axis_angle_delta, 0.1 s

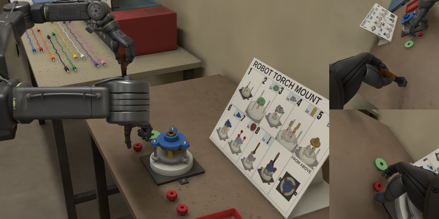R 444 51 36, 0 0 -100, 87 50 0, 52, tips 13 7 105, 20 72 105, 5 72 105, -9 34 51, -18 33 47. L 464 361 189, 0 0 -100, -76 65 0, 15, tips 13 -24 105, 18 -53 106, 3 -50 105, -10 -45 102, -23 -46 92. Base. Camera 260 -1041 715, 22 86 -46, 97 -25 -2

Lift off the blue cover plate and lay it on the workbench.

right position: 1.1 -1.5 4.3; rotation: -0.07 0.09 0.99 1.0; gripper: 5.4; thumb: 0.0 -0.1 0.0; index: 0.0 0.1 0.0; middle: 0.0 0.1 0.0; ring: 0.0 0.0 0.1; little: 0.1 0.0 0.1
left position: 0.0 0.0 0.1; gripper: 0.0; thumb: 0.2 -1.4 -0.4; index: -0.1 1.4 -0.5; middle: 0.1 0.1 0.0; ring: 0.0 0.0 0.0; little: 0.0 0.0 0.0
base: 0.0 0.0 0.0
